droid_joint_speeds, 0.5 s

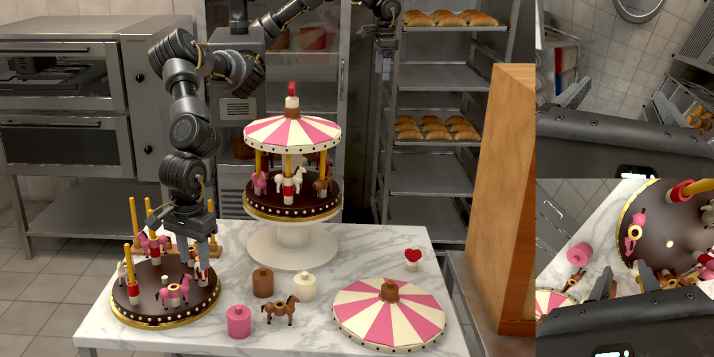R joints 45 123 -103 75 -42 37 -3, -27 -811 137, 3 4 -100, -84 54 0, 44. L joints 131 -10 -115 70 -75 48 168, 527 -26 362, 0 0 -100, 0 100 0, 110. Torso joints 825. Base. Camera 138 -1786 755, 0 92 -40, 100 -1 -2

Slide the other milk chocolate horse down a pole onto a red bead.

[-0.19, 0.06, 0.17, 0.36, 0.17, -0.35, -0.40, 0.60, 0.00, 0.00, 0.00, 0.00, 0.00, 0.00, 0.00, 0.00, 0.000, 0.000, 0.000, 0.000]
